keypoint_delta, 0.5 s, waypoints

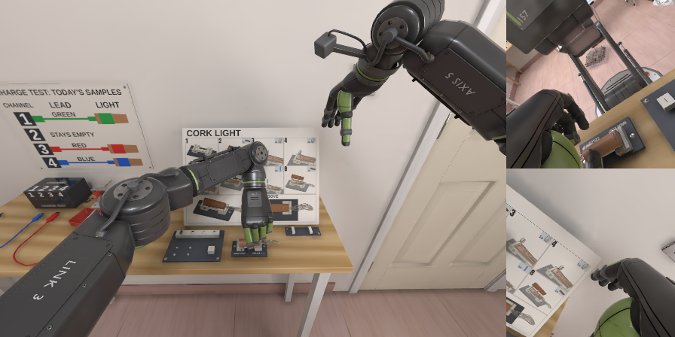R 193 164 440, 0 100 0, -2 0 100, 96, tips 15 -12 123, 21 106 124, 4 106 125, -13 107 122, -28 104 102. L -8 432 351, 1 100 -6, -6 6 100, 15, tips 17 -27 108, 17 -70 107, 6 -44 74, -10 -40 66, -22 -39 60. Base. Camera 1272, 0 52 85, 100 0 0

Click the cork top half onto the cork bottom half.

R500499499500501500500501500t500500500 L521432478500501496500501505t500500498i500503500m500500500r500500500l501500500 B500500500
